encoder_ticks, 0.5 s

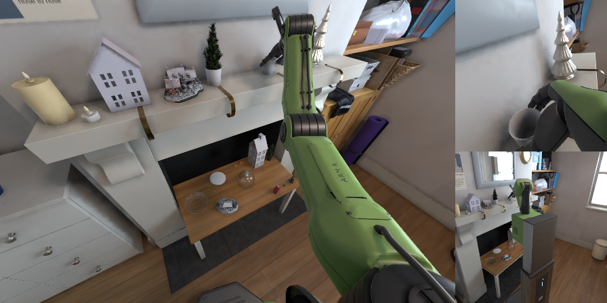R joints 79 18 54 -78 63, 789 -366 796, 63 31 -71, 44 -90 0, 70, tips 15 4 124, 24 89 125, 7 89 126, -10 41 64. Torso joints 711. Base. Head -14 45. Camera 129 -20 999, 69 -17 -70, -25 -97 0
2945,2258,2664,1159,2770,70,15,4,124,24,89,125,7,89,126,-10,41,64,711,0,0,2048,1886,2557

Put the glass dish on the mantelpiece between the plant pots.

2978,2270,2696,1097,2751,70,15,4,124,24,89,125,7,89,126,-10,40,66,711,0,0,2048,1887,2556
